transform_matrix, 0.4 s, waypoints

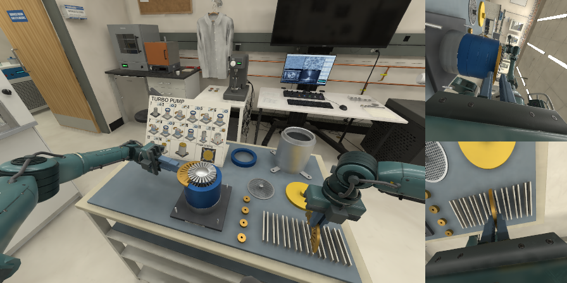R 415 -219 104, 1 2 -100, -8 -100 -2, 6. L 493 225 161, -22 -98 -1, -1 -1 100, 15. Base. Head 11 34. Camera 116 18 548, 81 16 -57, 20 -98 0
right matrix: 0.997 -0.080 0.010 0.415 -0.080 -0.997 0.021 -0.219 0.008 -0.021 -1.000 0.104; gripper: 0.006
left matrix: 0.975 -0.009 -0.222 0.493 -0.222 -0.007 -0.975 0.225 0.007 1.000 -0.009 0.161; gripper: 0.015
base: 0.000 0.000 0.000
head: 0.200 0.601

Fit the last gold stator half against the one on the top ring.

right matrix: 0.997 -0.071 0.027 0.421 -0.075 -0.972 0.224 -0.191 0.010 -0.225 -0.974 0.132; gripper: 0.000
left matrix: 0.975 -0.010 -0.221 0.476 -0.221 -0.006 -0.975 0.222 0.009 1.000 -0.008 0.175
